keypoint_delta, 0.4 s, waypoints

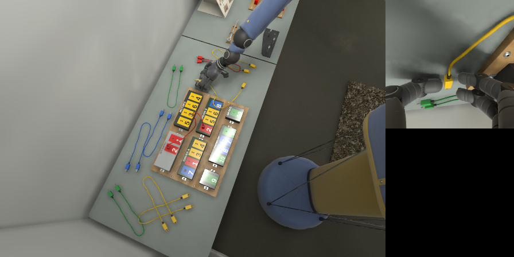R -19 1140 666, -60 80 -3, -20 -19 -96, 24, tips 0 -24 158, 15 22 160, -15 22 160. Base. Camera 2005, -5 95 32, 100 5 0

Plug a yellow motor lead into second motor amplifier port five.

R500506500500501504498499496t500500500i500500500m500500500 B500500500
